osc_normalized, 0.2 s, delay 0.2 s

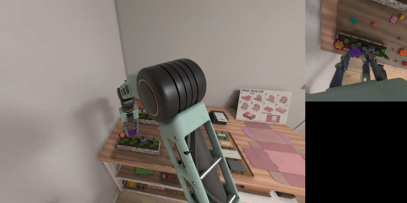R 386 384 188, 0 1 -100, 58 -82 -1, 49. Base. Camera 5 156 719, 79 19 -58, 24 -97 0

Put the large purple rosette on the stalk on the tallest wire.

[0.000, 0.001, -0.020, 0.000, 0.000, 0.000, 0.13, 0.000, 0.000, 0.000]
